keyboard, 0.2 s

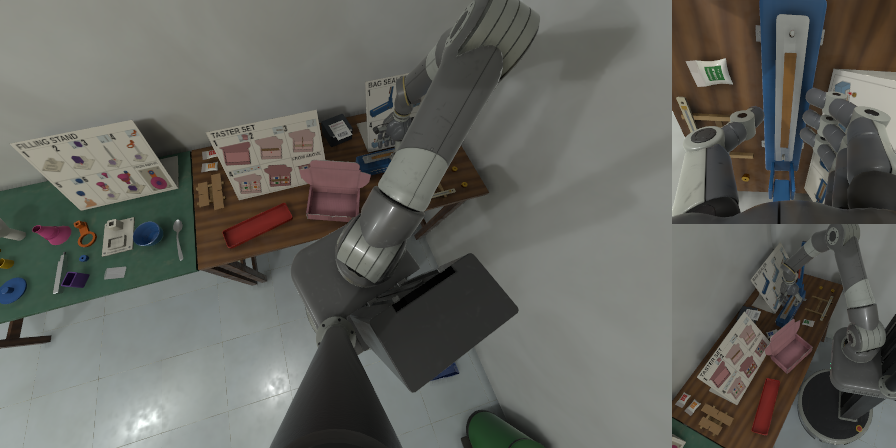R 236 792 659, 0 100 -1, -27 1 96, 52, tips 0 -39 176, 30 36 178, 0 36 178, -30 36 178. Camera 913, 0 93 36, 100 0 0

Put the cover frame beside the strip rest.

> a3 f8 w2 x1
